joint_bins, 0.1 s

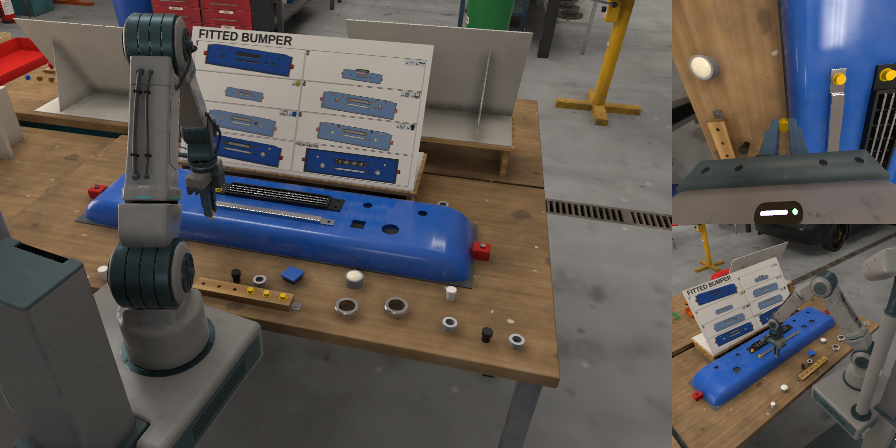R joints -23 33 3 112 -2 36 -71, 484 207 115, -1 0 -100, 99 16 -1, 12. Torso joints 577. Base. Camera -457 -559 890, 75 33 -57, 41 -91 0

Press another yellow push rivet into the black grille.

128 136 129 110 128 139 128 0 128 128 128 128
